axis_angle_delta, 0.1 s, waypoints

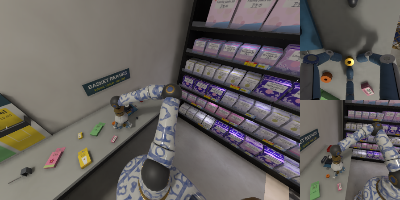R 449 -82 -1, 1 -1 -100, -81 59 -1, 38, tips 0 -30 133, 22 13 132, -22 12 132. Base. Camera -1 91 651, 53 -53 -66, -71 -71 0

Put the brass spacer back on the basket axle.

position: 0.0 0.0 -0.2; rotation: 0.05 0.12 -0.99 0.2; gripper: 3.4; thumb: 0.0 0.2 0.0; index: -0.2 -0.1 0.0; middle: 0.2 -0.1 0.0
base: 0.0 0.0 0.0
